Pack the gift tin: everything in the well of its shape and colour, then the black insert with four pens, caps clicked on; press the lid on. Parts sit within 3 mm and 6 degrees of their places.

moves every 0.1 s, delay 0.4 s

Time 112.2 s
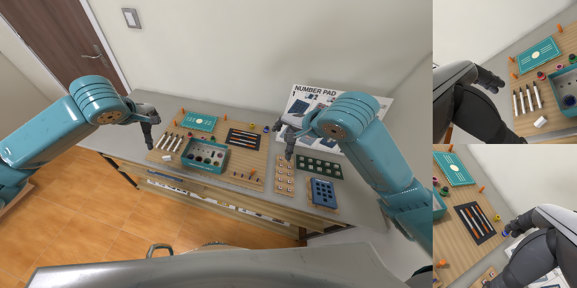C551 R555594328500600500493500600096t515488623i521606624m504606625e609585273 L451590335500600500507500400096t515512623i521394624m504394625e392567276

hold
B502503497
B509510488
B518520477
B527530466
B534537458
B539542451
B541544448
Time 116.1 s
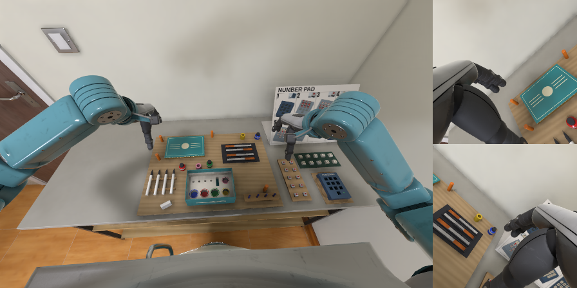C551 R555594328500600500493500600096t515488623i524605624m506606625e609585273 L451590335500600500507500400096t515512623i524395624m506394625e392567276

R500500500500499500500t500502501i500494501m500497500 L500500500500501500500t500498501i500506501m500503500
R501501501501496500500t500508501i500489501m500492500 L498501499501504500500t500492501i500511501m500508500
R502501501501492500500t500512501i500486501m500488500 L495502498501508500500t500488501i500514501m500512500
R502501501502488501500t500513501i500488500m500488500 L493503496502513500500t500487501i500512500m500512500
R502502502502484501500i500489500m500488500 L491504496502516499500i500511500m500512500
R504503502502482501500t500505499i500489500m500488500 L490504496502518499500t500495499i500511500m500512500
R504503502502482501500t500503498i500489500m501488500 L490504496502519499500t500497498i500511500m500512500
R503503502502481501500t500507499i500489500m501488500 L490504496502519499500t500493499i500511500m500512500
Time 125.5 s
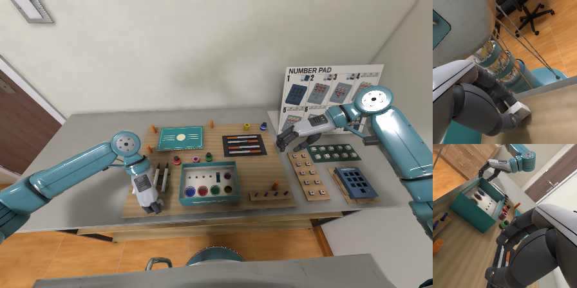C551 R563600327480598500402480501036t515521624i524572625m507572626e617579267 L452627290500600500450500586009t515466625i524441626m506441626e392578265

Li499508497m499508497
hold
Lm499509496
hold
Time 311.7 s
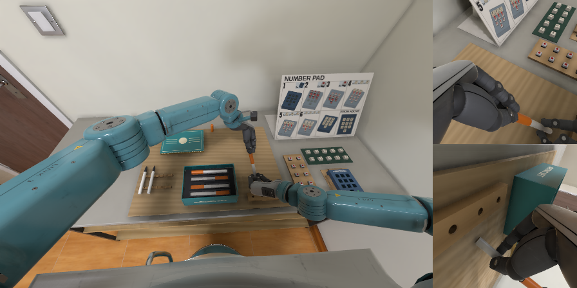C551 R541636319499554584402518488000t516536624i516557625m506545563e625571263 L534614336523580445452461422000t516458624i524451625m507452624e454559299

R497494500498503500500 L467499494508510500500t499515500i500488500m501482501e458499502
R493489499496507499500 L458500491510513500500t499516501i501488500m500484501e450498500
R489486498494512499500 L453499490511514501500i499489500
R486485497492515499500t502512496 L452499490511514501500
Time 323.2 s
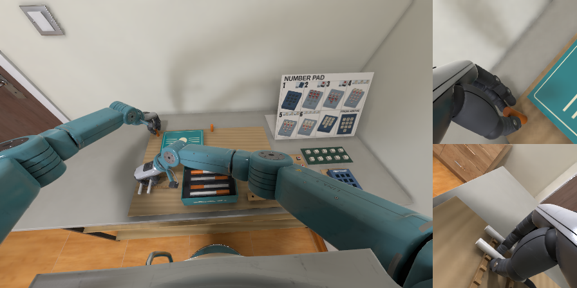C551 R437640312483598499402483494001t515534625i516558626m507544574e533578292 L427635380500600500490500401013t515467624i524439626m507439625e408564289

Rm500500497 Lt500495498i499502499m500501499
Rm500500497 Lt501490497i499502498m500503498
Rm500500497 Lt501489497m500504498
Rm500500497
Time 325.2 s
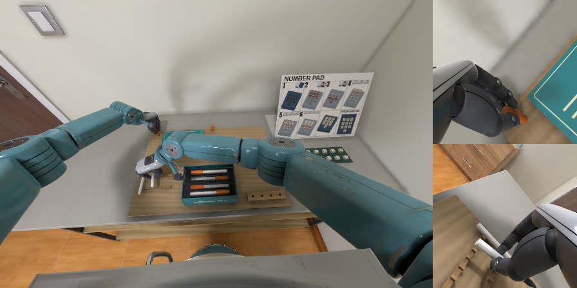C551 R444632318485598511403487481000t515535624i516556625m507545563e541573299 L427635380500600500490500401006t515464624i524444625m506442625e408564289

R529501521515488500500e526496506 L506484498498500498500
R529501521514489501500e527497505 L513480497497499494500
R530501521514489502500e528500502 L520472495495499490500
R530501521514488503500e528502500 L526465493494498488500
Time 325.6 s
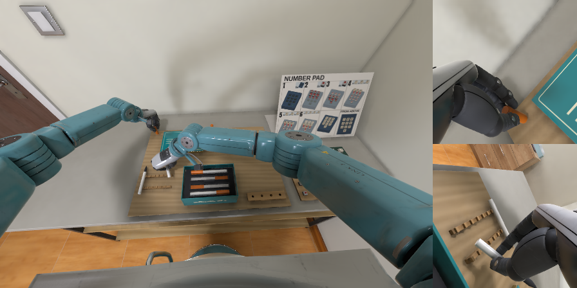C551 R456631327483594529408495461000t515535624i516556625m507545563e551571302 L427630380500600500490500401005t515464624i524445625m506443625e406562289

R530501521514488503500 L529460492494498487500
R530502521514488503500 L530462491493498486500
R530502521514488504500 L534467490493498485500e500489503
R530502522514488505500 L540475489493498485500e502493503
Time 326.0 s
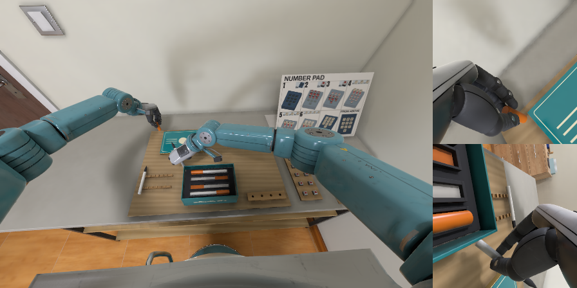C551 R468631337474586544416502446000t515535624i516556625m507545563e563571303 L435618378513599494492496400005t515464624i524445625m506443625e404558289

R530502522514488506500 L544486488493497486500
R530502522513488507500t502511496 L546496487494497486500
R529502522513489507500 L545501488495498487500
R527503520512490506500 L540504488495499488500
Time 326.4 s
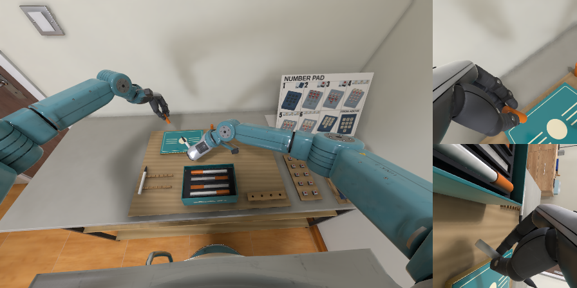C551 R481631347460573555426510433000t515535624i516556625m507545563e573574301 L451604374533593486493488401005t515464624i524445625m506443625e403553290

R520507514509492504500 L528508491497499492500
R512511509506495502500 L517512495499499496500
R504508504503498501500 L507509498
R501503501
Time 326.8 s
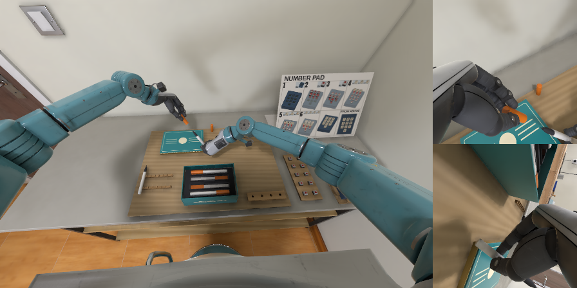C551 R492632356444558559436516424000t515535624i516556625m507545563e578579297 L470603368551584480493481402005t515464624i524445625m506443625e407557291

hold
L500500500
R500501500 L500501500
R500503501 L501504499
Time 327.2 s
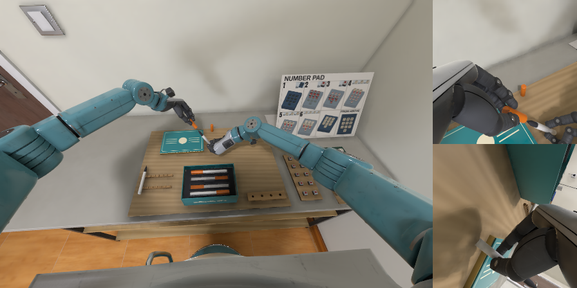C551 R495634358440554559440518422000t515535624i516556625m507545563e577581296 L475606367554582480494480402005t515464624i524445625m506443625e408560291

R500505501 L501507498501500501500
R500504500 L502508498
L502507498501499501500
hold
hold
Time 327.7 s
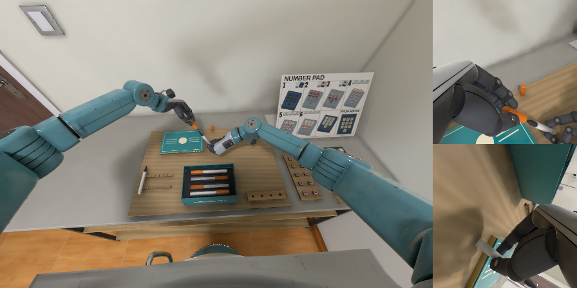C551 R495636359440554560439518423000t515535624i516556625m507545563e576582296 L475608366553582481494481402005t515464624i524445625m506443625e408560290

hold
hold
L498500500500500499500
L497501500500499498500
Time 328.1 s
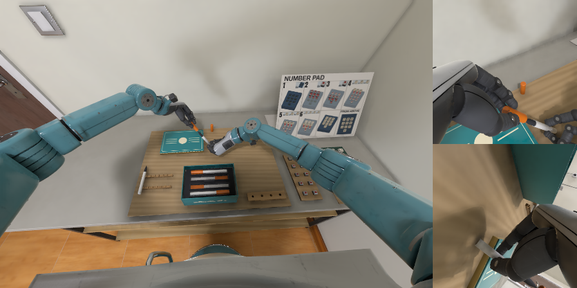C551 R495636358440554560439518423000t515535624i516556625m507545563e576582295 L476610366553583482495482402005t515464624i524445625m506443625e408561290

L497502500501499497500
L499502500501499498500
hold
L500501500
hold
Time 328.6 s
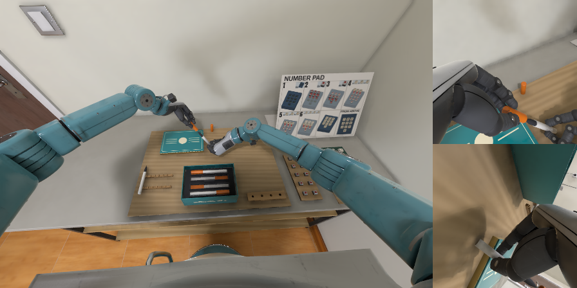C551 R495636358440554560439518423000t515535624i516556625m507545563e576582295 L475610366555582482495482402005t515464624i524445625m506443625e407562289

hold
L504505498e501499500
Rt503511497 L508511497500500499500e503502500
L511514496
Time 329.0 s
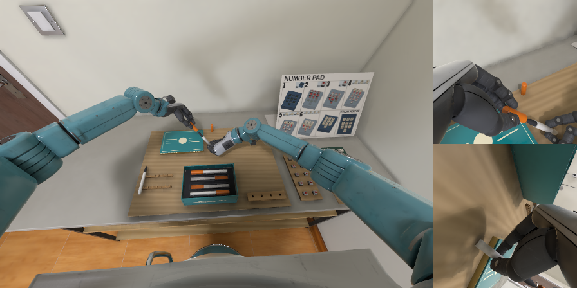C551 R495636358440554560439518423000t515535624i516556625m507545563e576582295 L475610366556581483495483402005t515464624i524445625m506443625e407563289

R500501500 L510514496t501488496i499504499
L509511497501499500500
L507509498t501491497i499503499m500505498
L504506498500500500500t500497499i500501499m500502499
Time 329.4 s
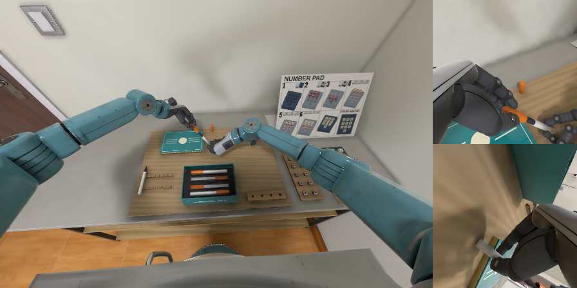C551 R495636359440554560439518423000t515535624i516556625m507545563e576582295 L477614365556581483495483402005t515464624i524445625m506443625e408564289

Lt500501500i500500499m500499500
Lt500502500i500499500
Lt500502500i500498500m500498500
Lt500502500i500497500m500498500
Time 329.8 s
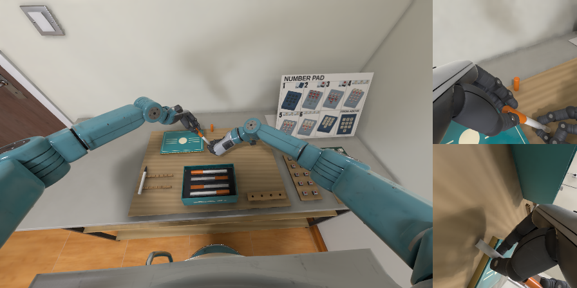C551 R495636358440554560439518423000t515535624i516556625m507545563e576582295 L480618364556581484496484401005t515464624i524444625m507442625e409566289

Lt500505500i500494500m500494500
Lt500504500i500494500m500494500
Lm500496500
Lm500499500
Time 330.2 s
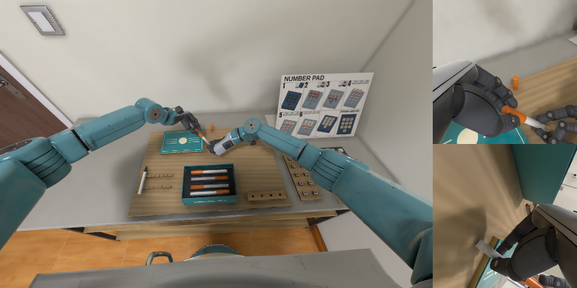C551 R495636358440554560439518423000t515535624i516556625m507545563e576582295 L480618364556581484496484401010t515467624i524443625m506440625e409566289

L499498501m500501500
L496494502i499499501
L493490503
L491489503
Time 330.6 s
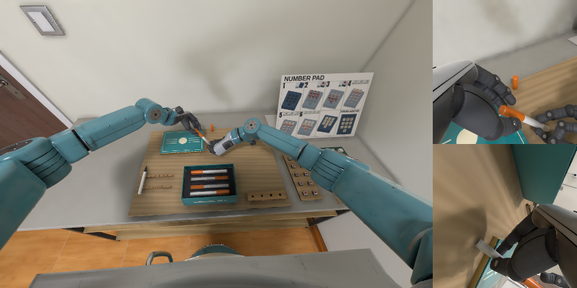C551 R495636358440554560439518423000t515535624i516556625m507545563e576582295 L481618364556581484496483401020t515470624i524437625m507435625e409566289

L492489502
L496493501
Rt504512496i501491497 L499497501
hold
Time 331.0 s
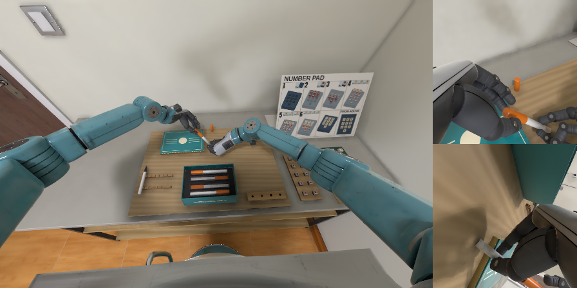C551 R495636358440554560439518423000t515535624i516556625m507545563e576582295 L478615365557581484496484401020t515471624i524435626m506436625e408564289

Lt500495500i500506500m500505500
hold
Li500506499m500505500
Lt500496500i500507499m500505500
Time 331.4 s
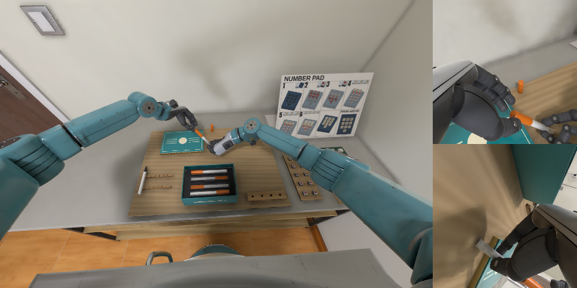C551 R495636358440554560439518423000t515535624i516556625m507545563e576582295 L477613365557581484496484401020t515471624i523436626m506436625e407563289

Lt500496500m500505500
Lt500496500i500504500m500505500
Lt500496500i500504500m500505500
Lt500496500i500504500m500505500
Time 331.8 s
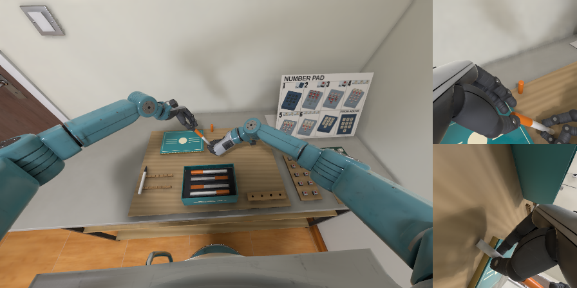C551 R495636358440554560439518423000t515536624i516557625m507545563e576582295 L477613365556581484496484401010t515466624i523442625m506441625e407563289

Lt500495500
Lt500499500i500501500m500501500
Lt501494498i499503499m500503498
Lt501490496i499505498m499505497
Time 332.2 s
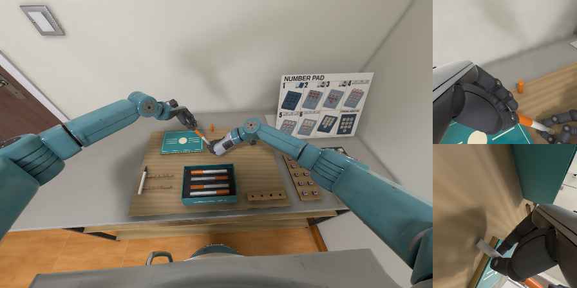C551 R495636358440554560439518423000t515536624i516557625m507545563e576582295 L477613365556581484496484401000t515462624i524447625m507447625e407564289

Lt501488496i498506498m499506497
L499501500500500499500t500497499i500502499m500502499
R500502500 L499503500499501498500m500501500
L498504501498501497500
L499504501497501496500i499502500
L501505500498500497500
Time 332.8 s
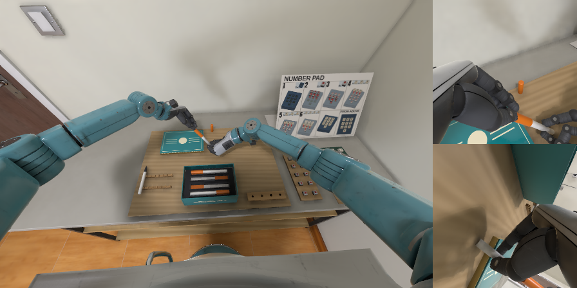C551 R495636358440554560439518423000t515536624i516557625m507545563e576582295 L477613365557581484496484401000t515457624i523450625m506450625e407564289

L504508498499500498500m500502499
L507509497
L510512497
L510512496t501492497i499503498m500501500
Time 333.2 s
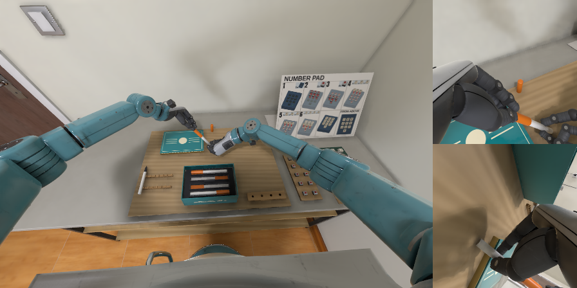C551 R495637359440554560439518423000t515536624i516557625m507545563e576582295 L476614365560578481494481402000t515458624i524449626m506450625e408565288

Lt501487495i499505497m500502500
L508511495t501487496i499505498
hold
hold
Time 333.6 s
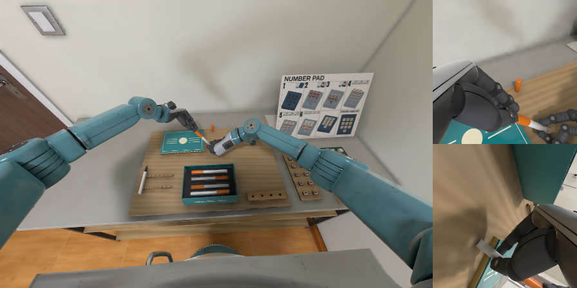C551 R496637359441554560439519423000t515536624i516557625m507545563e576582296 L478616366561577482494482402000t515460624i523450625m506453622e409566289

L502502497
L496495499
L492488503
L488484504i498504498
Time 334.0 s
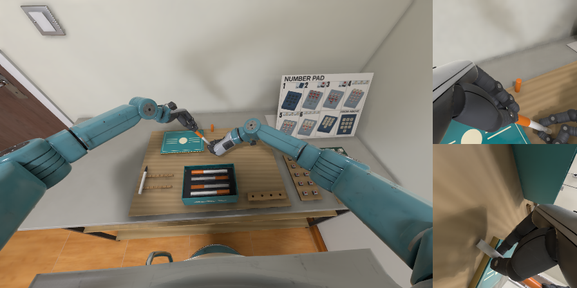C551 R496637359441554560439519423000t515536624i516557625m507545563e576582296 L478616366561577482494482402000t515459624i524451625m506453622e409567289

L489487499501504502500t500496498i499499499m500498500
R501500499 L492491494503508504500t500507500i500490501m501488501
R501494496498498498500 L492495489505512505500t500515500i502484500m501482501
R502486492496496496500 L489498485506515506500t499516501i501490500
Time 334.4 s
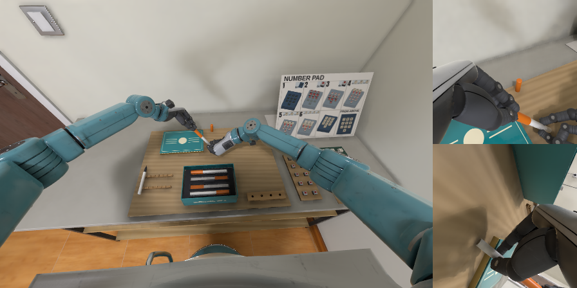C551 R495636359440554560439518423000t515536624i516557625m507545563e576582295 L475613366561577481493480402000t516458624i524451625m506452624e407564288

R502479487493494493500 L487499482506516506500i500490500m499491501e486495493
R503476483490492490500e507475514 L488499481507517506500
R503474481489491488500t501510497i502489496 L488499481507517506500
R504474480489491488500 L487500482507517506500m500499500
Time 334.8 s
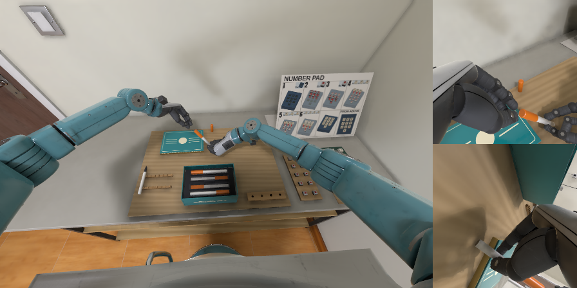C551 R495635357440556557441518421000t516536624i516557625m507545563e578580296 L471610362553582477482485403012t516466624i524440625m507439625e403563286

R503476479489491488500 L487500482507517506500
R503477478488490487500 L487500481508517505500
R503482476489490487500 L487500480508517503500
R503489473490491487500 L486500480508517503500
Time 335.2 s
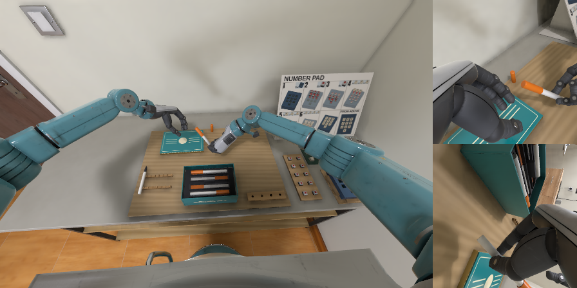C551 R497626349444572542453515413000t517536624i516557625m507545563e580570302 L465609354539588475459492409026t515474625i524433626m506433626e397561283

R503494471491491486500 L487499481509517503500
R504497470491490485500e489489506 L487499481509517502500
R504499469492490485500e488490505 L487500480509517502500
R504499469492491486500t500510497e487494504 L486500480509517502500
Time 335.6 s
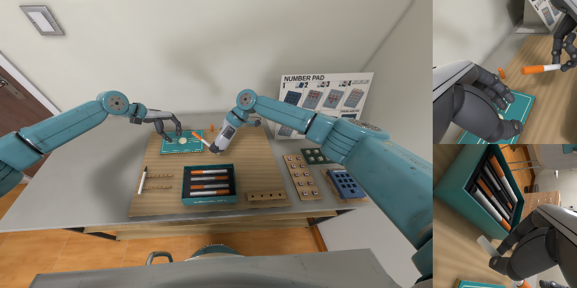C551 R499618339455586523467508406000t517536624i516557625m507545563e577563305 L459610346527594478438499421026t515474625i524433626m506433625e391561277

R504499469492491486500e486496503 L486500480509517500500
R504501470491491486500e483498503 L486500480509517499500
R503504472492491486500 L486500480509517499500
R502508475494492486500 L486500480509516498500
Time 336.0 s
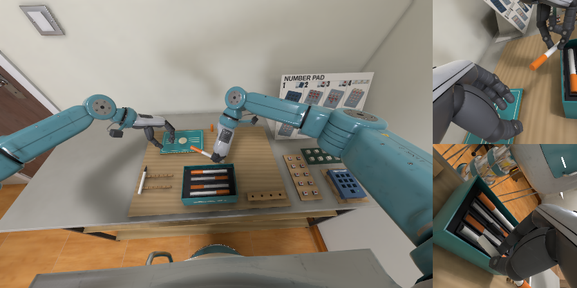C551 R502617325472596508482503402000t517536624i516557625m507545563e572559307 L453609338519597486421506440026t515474625i524433626m506433625e386561270

R502512482495493489500 L486500481508516498500
R501512489497495493500 L487501482508516498500
R500508495498498497500 L490501486507513499500
L493500490505509499500
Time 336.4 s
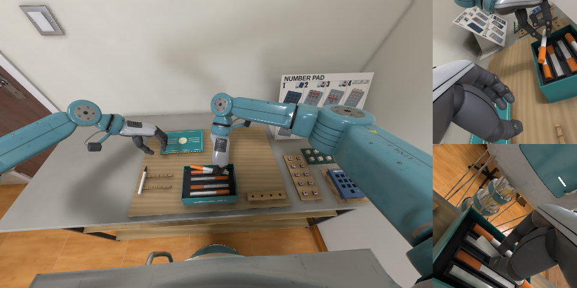C551 R504618312493600494494494400000t517536624i516557625m507545563e565559308 L447609330517598495408514462026t515474625i524433626m506433625e381561263

L496500495
Rt499510497
hold
L500500500
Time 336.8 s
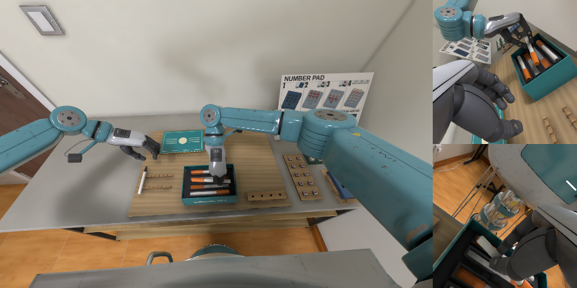C551 R505622308502599490499490401000t517536624i516557625m507545563e561561307 L442609323519598503403519484026t515474625i524433626m506433625e378561258

hold
R500501500500497500500
R500503500500495500500
R499504499500494500500
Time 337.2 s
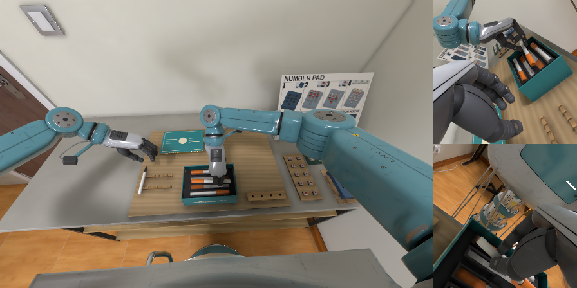C551 R505622308502599490499490401000t515536624i516557625m507545563e561561307 L441609322520598503403520486026t515474625i524433626m506433625e378561257

R499504499500494500500
R499504500499494501500
R499505500499495501500
R499508500500496500500
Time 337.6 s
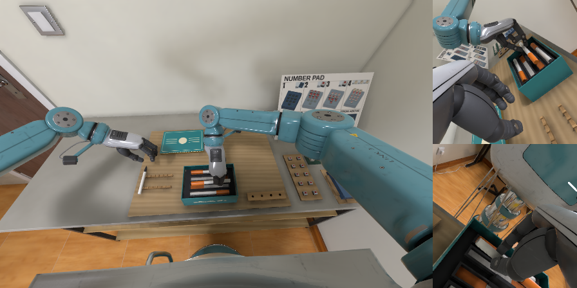C551 R505623308503599490504490401000t515536624i516557625m507545563e559562307 L441609322520598503403520486026t515474625i524433626m506433625e378561257

R500510500
R500508500
hold
hold
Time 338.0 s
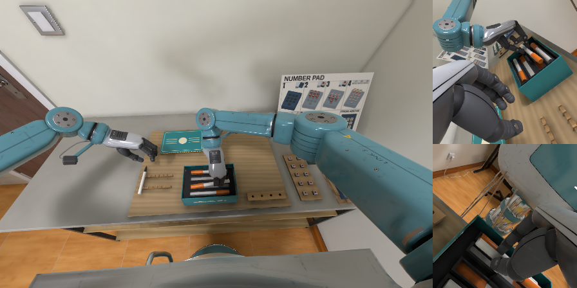C551 R505625307502599489512489401000t515536624i516557625m507545563e556563307 L441609322520598503403520486026t515474625i524433626m506433625e378561257

hold
R500497500500501500500
R500495500500503499500
R500496500501504498500
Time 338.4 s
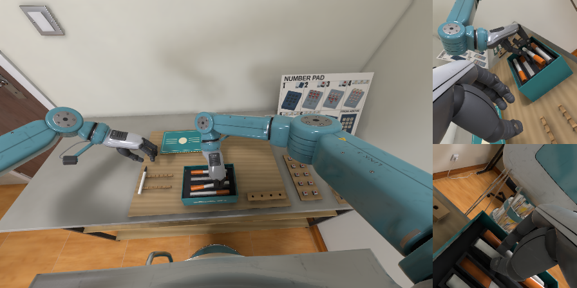C551 R505627307503599489513489401000t515536624i516557625m507545563e556564306 L441609322520598503403520486026t515474625i524433626m506433625e378561257

R499497500501504497500
R499498500500504497500
R499499500500504498500
R500503500500504498500
R500506500
